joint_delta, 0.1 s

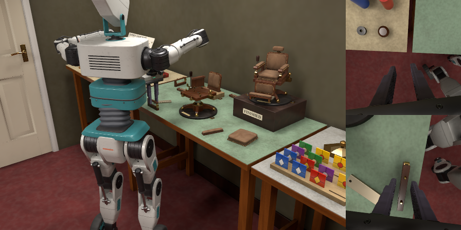R joints 102 28 -115 132 -95 68 50, 286 -93 47, 0 0 -100, -80 60 0, 33. L joints 89 51 -80 101 91 -99 26, 464 252 154, 0 0 -100, -42 -91 0, 33. Torso joints 393. Base. Camera -1421 -805 753, 87 30 -40, 31 -95 -4

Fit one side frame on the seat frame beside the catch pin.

R474493481491461489511500 B500500500
